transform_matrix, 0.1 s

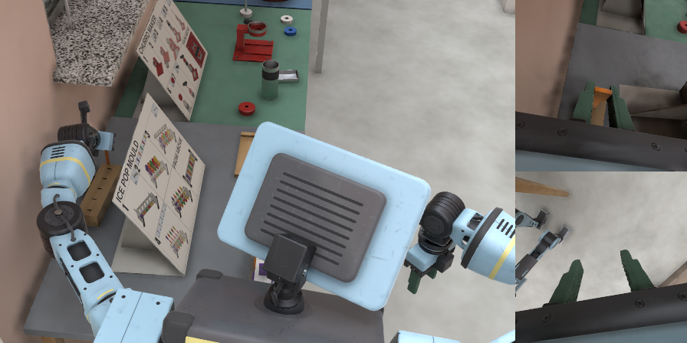R 417 -269 193, 0 0 -100, 79 -62 1, 54. L 752 602 152, 75 4 -66, 4 -100 -1, 20. Base. Camera -515 -68 1316, 72 13 -68, 20 -98 2
right matrix: 0.615 0.788 0.004 0.417 0.788 -0.615 -0.005 -0.269 -0.001 0.006 -1.000 0.193; gripper: 0.054
left matrix: 0.656 0.040 0.754 0.752 0.018 -0.999 0.037 0.602 0.754 -0.011 -0.656 0.152; gripper: 0.020
base: 0.000 0.000 0.000

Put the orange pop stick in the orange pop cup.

right matrix: 0.615 0.788 0.004 0.416 0.788 -0.615 -0.005 -0.268 -0.002 0.006 -1.000 0.193
left matrix: 0.650 0.040 0.759 0.736 0.015 -0.999 0.040 0.594 0.760 -0.014 -0.650 0.178; gripper: 0.012
